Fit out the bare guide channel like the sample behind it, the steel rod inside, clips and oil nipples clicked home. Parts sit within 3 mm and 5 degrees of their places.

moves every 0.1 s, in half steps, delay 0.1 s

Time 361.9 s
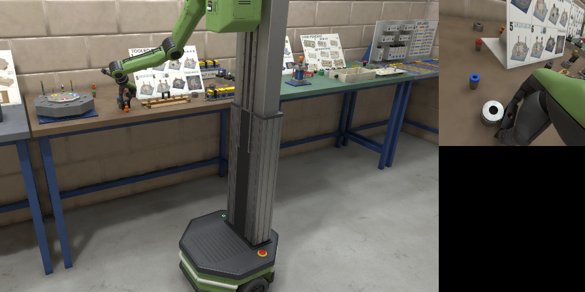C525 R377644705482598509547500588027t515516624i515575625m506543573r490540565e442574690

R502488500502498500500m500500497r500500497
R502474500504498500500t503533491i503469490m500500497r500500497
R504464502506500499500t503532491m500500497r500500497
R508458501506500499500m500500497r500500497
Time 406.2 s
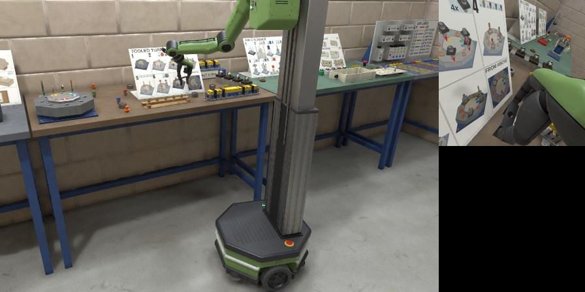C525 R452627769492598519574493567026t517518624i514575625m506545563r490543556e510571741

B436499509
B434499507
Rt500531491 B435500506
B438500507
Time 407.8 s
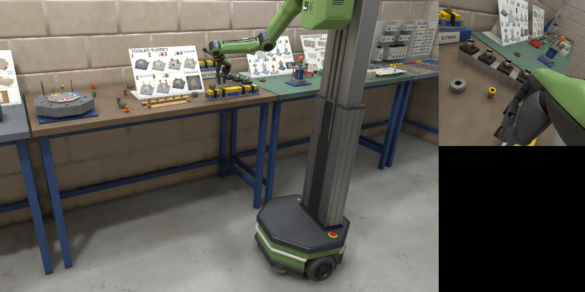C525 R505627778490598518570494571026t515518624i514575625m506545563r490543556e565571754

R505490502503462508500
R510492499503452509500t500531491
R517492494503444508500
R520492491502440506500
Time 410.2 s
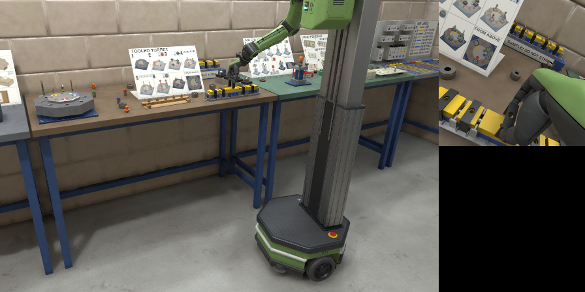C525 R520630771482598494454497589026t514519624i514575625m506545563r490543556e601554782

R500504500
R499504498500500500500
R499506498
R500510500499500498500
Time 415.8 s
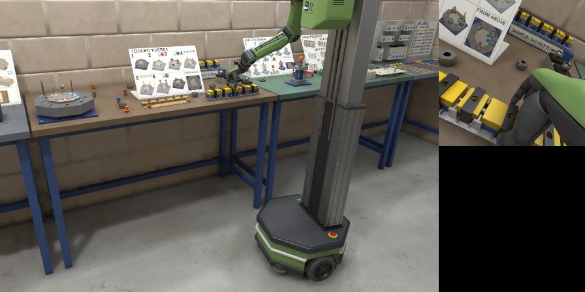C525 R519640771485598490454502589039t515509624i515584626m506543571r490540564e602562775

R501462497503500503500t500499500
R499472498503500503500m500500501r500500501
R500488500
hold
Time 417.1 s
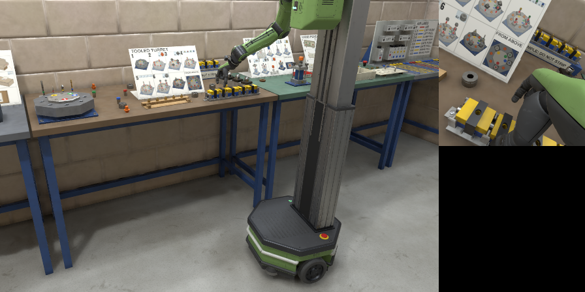C525 R500634763483598492451499587042t515507624i515586626m506543574r490540566e586557775

B564501515
B565501515
B565501516
B562501515
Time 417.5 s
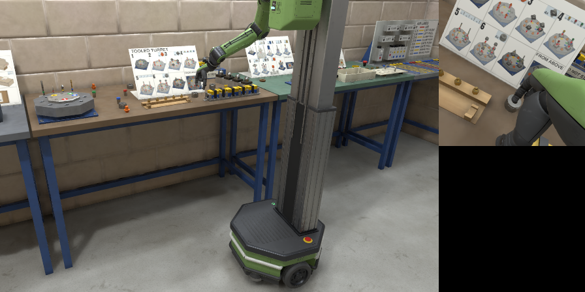C525 R470634748484598491447499585042t515507624i515586626m506543574r490540566e555557764

B557501513
B549501511
B540500509
B529500506
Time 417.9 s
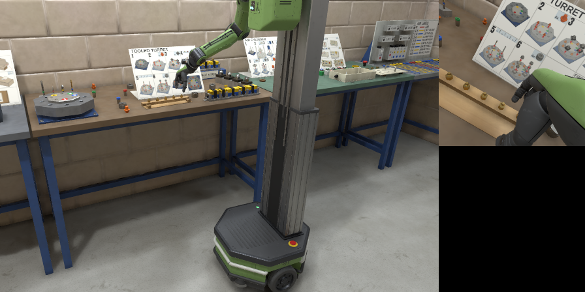C525 R442634733484598490444499583042t515507624i515586626m506543574r490540566e524557752

B518500505
hold
hold
hold
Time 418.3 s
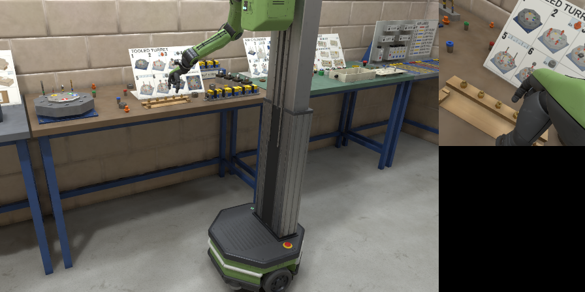C525 R437634730484598490443499582042t515507624i515586626m506543574r490540566e518557749

hold
hold
hold
hold
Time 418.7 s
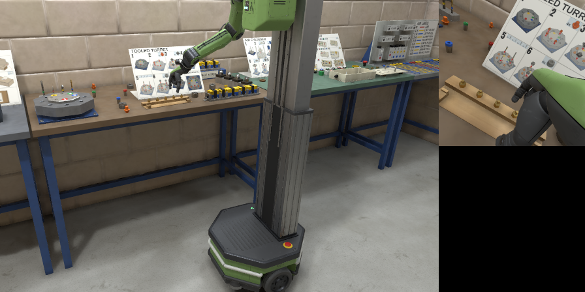C525 R438634730484598490443499582042t515507624i515586626m506543574r490540566e519557750

hold
hold
Rt500499500i500502500
Rt500494500i500507500
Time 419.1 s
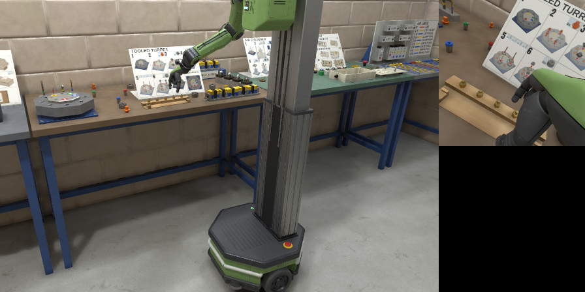C525 R438634731484598490443499582042t515507624i515586626m506543574r490540566e519557750

Rt500487500i500514499
Rt500484499i500516498
Rt500487498i500511498
hold
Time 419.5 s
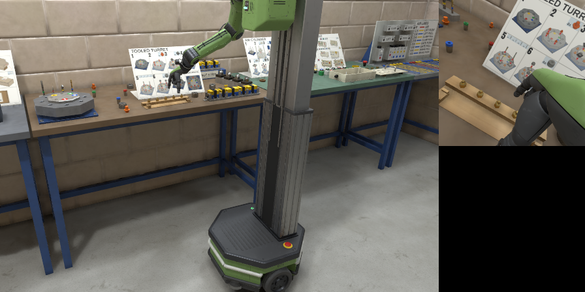C525 R438634730484598490443499582068t515491624i515604624m506543574r490540566e519557750

hold
Rt500499500
hold
R494498499502498500500t500512502i500489502
R477492497504488499500t500514501i500482497
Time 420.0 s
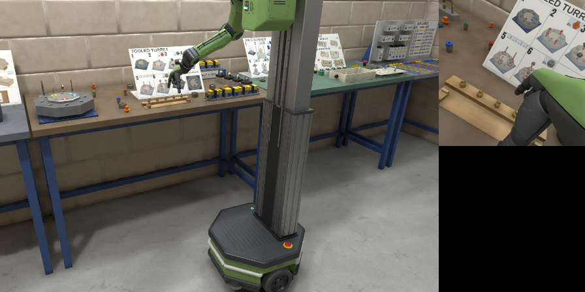C525 R438634730484598490443499582072t515487623i515605624m506543574r490540566e519557750

R453488492508478500500t500513501i500485496
R428490489514470499500t500508496i500488486
R412494488516466499500t500510490i501489486
R405498487518466498500t501512483i502490489
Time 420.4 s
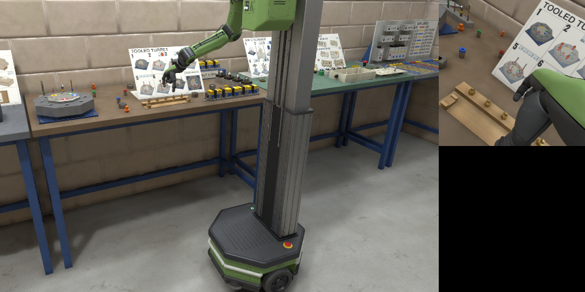C525 R429632729486599494432494573045t515504624i515584618m506543574r490540566e514560747

R407504487518468496500t501510486i502490496
R414518488515472495500t501510492i501494499
R428528489512480491500t501510497i500495500
R458534493506490491500t500502499i500496499m500500499
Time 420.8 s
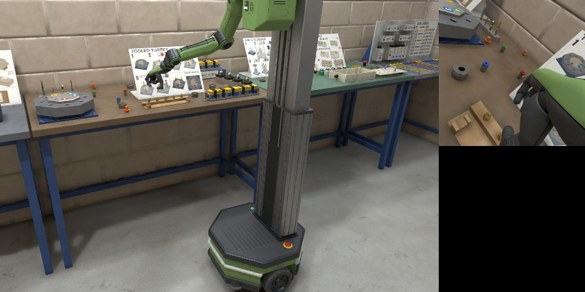C525 R407635726490599504415489552022t517520607i517570608m506543574r490540566e500570731

R485532495501498494500t499496500i500499500m500501500
R498518500499500496500t500501500
Rm500500501
hold
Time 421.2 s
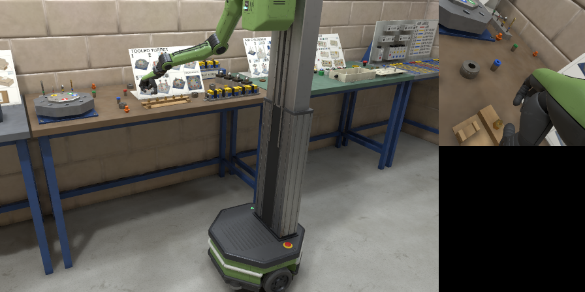C525 R404641725495600506414493550021t516520607i517568607m506544574r490540566e497572727

Rt500503499i500496499m500500499
R500504500t500501500i500499500m500500499
R503522497498498500500i500501500
R503538497496496499500m500500501
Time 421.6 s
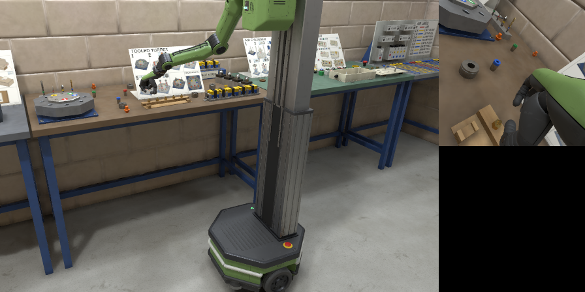C525 R404641726495600506414493550015t517525606i517567607m506544574r490540566e497572727

R504542499
R502538500498496498500t501503500i500499500
R500534498498496498500t501505498i501495498m500500499r500500499
R500526500t500503500i500497500m500500499r500500501
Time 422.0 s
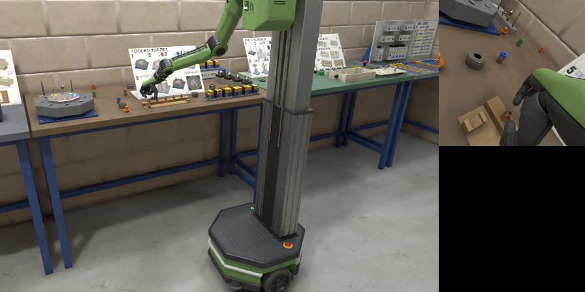C525 R404649725495600503412495548016t517525606i517569607m506544575r490540566e496574723

R500514500t500505498i501495498m500500498r500500499
Rt500498501i500501501m499500500
Rt500501500i500498500m500500501r500500499
R500498500t500498501i499501501r500500501
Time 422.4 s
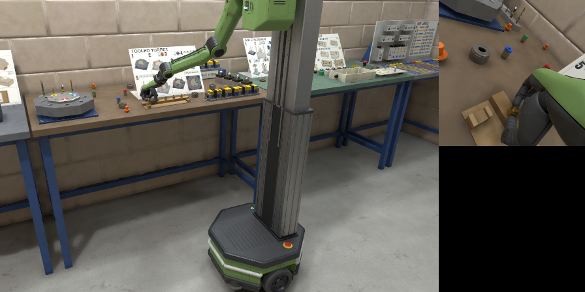C525 R404653725496600502412496547010t517529605i518565607m506544573r490540565e495575721

Rt500503501i500496501
Rt500504501
Ri500495500
Rt500503500i500495500
Rt500502500i500495500
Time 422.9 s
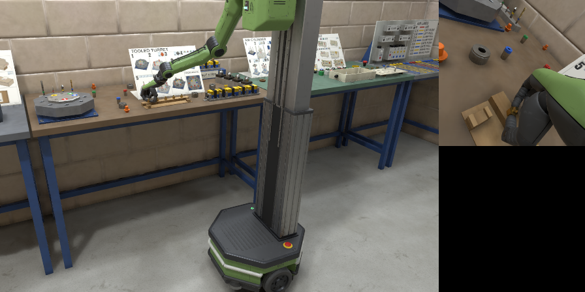C525 R404653725496600502412496547005t517532607i518561608m506544574r490540566e495575721

Rt500500499i500498499
Rt501508495i502492494m500500498r500500498
Rt502515491i503486490m500500497r500500497
Rt502516491i503485490m500500497r500500497
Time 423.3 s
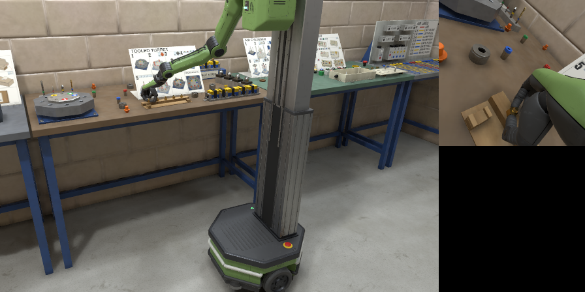C525 R404653725496600502412496547003t517533606i518558607m507544574r490540566e495575721

R500496500t502518491i503483490m500500497r500500497
R500486500500500502500m500500497r500500497
R500474500502500502500m500500497r500500497
R502464498502502502500t503518490m500500497r500500497
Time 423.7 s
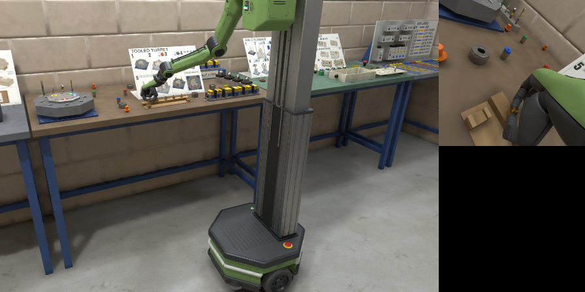C525 R404652725496600502412495547002t517534606i518558608m507544569r490540561e496575722

R502458498502502502500
R502452498505500503500t503518489m500500497r500501497
R502450500505500503500
R502456498503502503500
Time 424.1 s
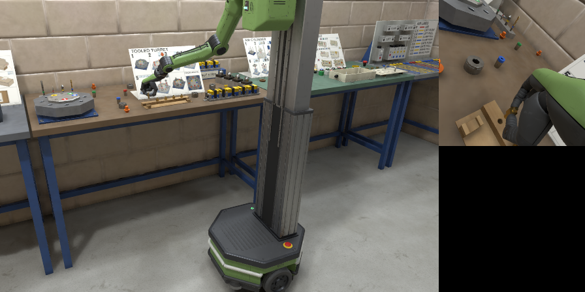C525 R404643725494600505412492547002t518534606i518558608m507544566r490541558e498573727

R500468498502502502500m500501498r500501499
R500484498
hold
hold
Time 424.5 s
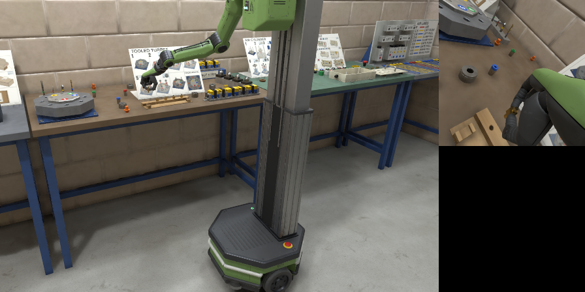C525 R404636725492599507413490548002t518534606i518558608m507545563r490542556e499571730

hold
B495500496
B483500488
B468501476
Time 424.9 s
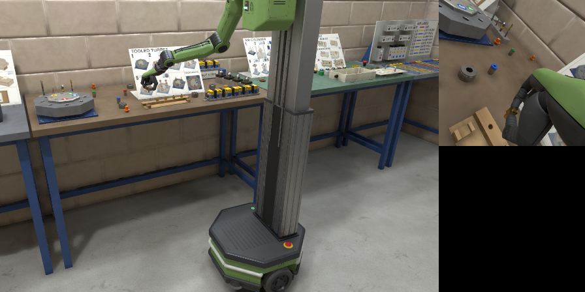C525 R407636727493599507413490549002t518534606i518558608m507545563r490542556e503571732

R510496506 B455501466
R514494507499500502500 B446502460
R509494504 B442502457
B443502457
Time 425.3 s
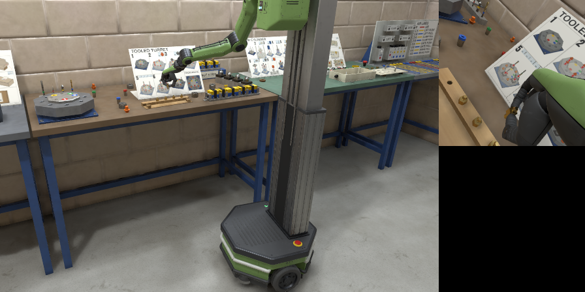C525 R439636753493599508420490559002t518534606i518558608m507545563r490542556e533571746

R497500497 B448502462
B456502468
B468501478
B483500490
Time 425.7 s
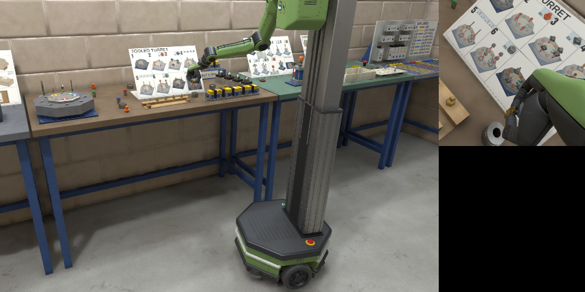C525 R466636770493599508426490566002t518534606i518558608m507545563r490542556e556571753

R491502495
hold
hold
hold
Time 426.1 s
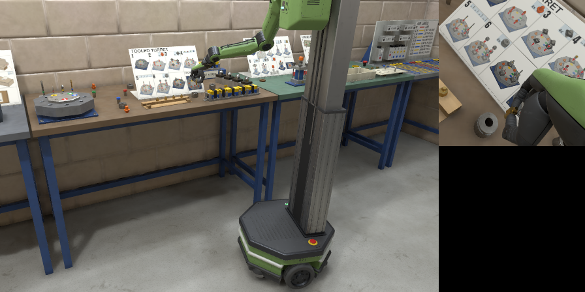C525 R468636771494599508426490567002t518534606i518558608m507545563r490542556e562571755

hold
hold
hold
hold
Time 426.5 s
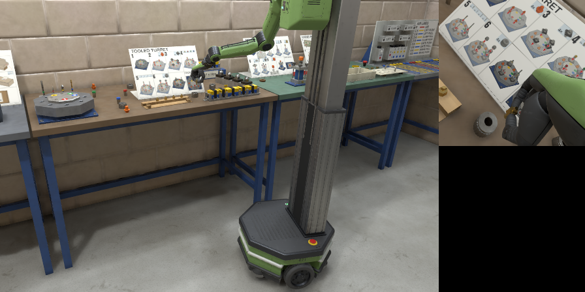C525 R468636771494599508426490567002t518534606i518558608m507545563r490542556e561571755

R514492491501494502500t502517490i504483488r500501500
R534484484504488503500
R562482471501480502500
R580486458500478500500
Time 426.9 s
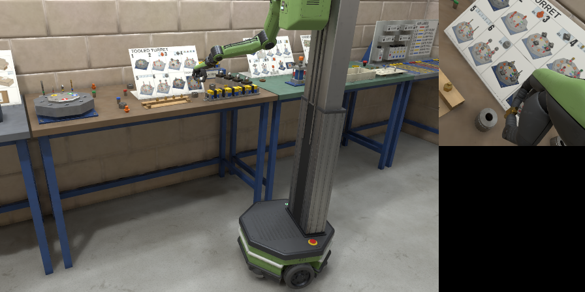C525 R473634769492599509422488562002t518534606i518558608m507545563r490543556e566569757

R584496454496480497500
R579508456493484494500
R560520468491494495500
R538524482491502495500
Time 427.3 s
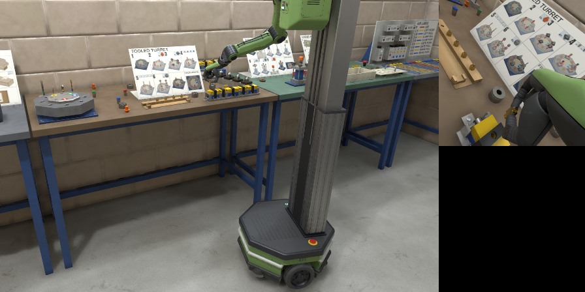C525 R491634759494600504415492551002t518534606i518558608m507545563r490543556e582561765

R518518492
R507508497
hold
hold
